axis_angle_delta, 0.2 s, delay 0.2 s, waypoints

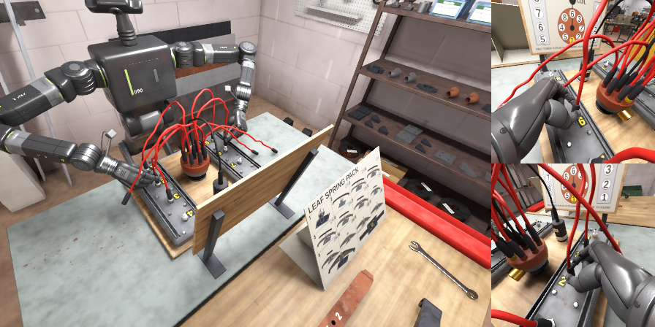R 410 -170 114, -10 68 -72, 99 16 2, 4, tips 16 34 123, 16 62 125, 7 45 63, -10 43 56, -22 42 51. L 414 167 136, -11 -69 -72, -98 17 -2, 2, tips 16 -34 123, 16 -59 124, 7 -45 62, -11 -43 56, -22 -42 51. Base. Camera 1071 -338 764, -52 51 -68, 66 75 5

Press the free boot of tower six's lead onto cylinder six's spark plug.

right position: -0.2 -0.8 0.9; rotation: 0.08 0.84 0.54 0.1; gripper: 1.0; thumb: 0.0 -0.5 0.0; index: 0.0 0.4 0.0; middle: 0.0 0.0 0.0; ring: 0.0 0.0 0.0; little: 0.1 -0.1 0.0
left position: -0.3 0.0 -1.9; rotation: 0.95 0.31 0.07 0.5; gripper: 0.0; thumb: 0.4 -3.3 -1.6; index: 0.6 3.2 -1.8; ring: 0.0 0.0 0.0; little: 0.1 0.1 0.0
base: -0.1 0.0 0.0
